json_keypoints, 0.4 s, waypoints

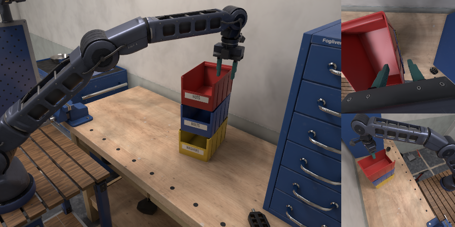R 568 720 374, -3 -1 -100, 97 25 -3, 50. Camera 1153 -190 766, -62 62 -48, 71 71 0
{"arm": {"points": [571.3, 720.2, 493.5, 534.5, 710.7, 374.4, 602.0, 728.4, 372.6]}}

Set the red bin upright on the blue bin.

{"arm": {"points": [550.8, 683.1, 577.5, 488.6, 666.4, 459.3, 606.4, 697.4, 455.8]}}
